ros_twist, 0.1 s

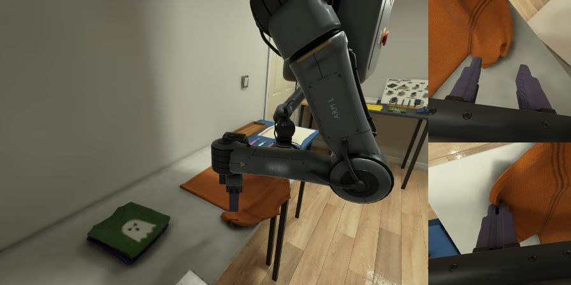R 185 -222 863, 0 0 -100, 6 100 0, 3. L 180 193 937, 0 0 -100, -57 82 0, 50. Base. Camera -129 659 1393, 59 -71 -40, -78 -63 -3

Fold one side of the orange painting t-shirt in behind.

right_twist: {linear: {x: 0.006, y: 0.005, z: -0.005}, angular: {x: 0.00, y: 0.00, z: 0.04}}
right_gripper: {position: 0.000}
left_twist: {linear: {x: 0.000, y: 0.000, z: 0.000}, angular: {x: 0.00, y: 0.00, z: 0.00}}
left_gripper: {position: 0.050}
cmd_vel: {linear: {x: 0.000, y: 0.000}, angular: {z: 0.00}}
